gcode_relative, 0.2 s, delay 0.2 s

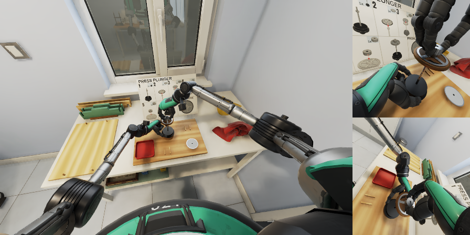R 527 -30 955, 1 -1 -100, 27 96 -1, 17, tips 15 31 124, 24 64 125, 6 61 125, -10 41 58, -21 41 52. L 531 -17 826, -19 -74 -65, -97 25 0, 41, tips 16 -9 124, 17 -83 125, 6 -45 63, -10 -43 56, -22 -42 51. Base. Head -9 47. Camera 86 -12 1437, 67 -10 -74, -15 -99 0

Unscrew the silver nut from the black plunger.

T1 G91 G1 X0.8 Y0.2 Z-0.2 A0.2 B0.3 C16.4 S1.9
T1 M100 (ring) -0.4 0.7 -1.0
T1 M100 (little) -0.5 1.3 -1.2
T2 G91 G1 X0.0 Y0.0 Z0.0 A0.0 B0.0 C0.0 S25.1
